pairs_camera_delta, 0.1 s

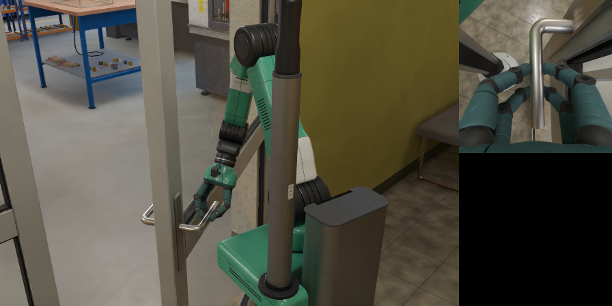R -56 178 1411, -27 96 -7, -94 -25 22, 12, tips 18 -12 146, 18 16 145, -18 5 146, -18 -4 145. Camera 1775, -1 -91 -42

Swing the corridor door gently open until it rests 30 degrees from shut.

position x=+21 y=+1 z=-6 rotation rx=-0.1 ry=-0.7 rz=-0.7 grip=-12 thumb thumb_x=+0 thumb_y=+30 thumb_z=-18 index index_x=+0 index_y=-39 index_z=-24 middle middle_x=+0 middle_y=-40 middle_z=-32 ring ring_x=+0 ring_y=+37 ring_z=-29
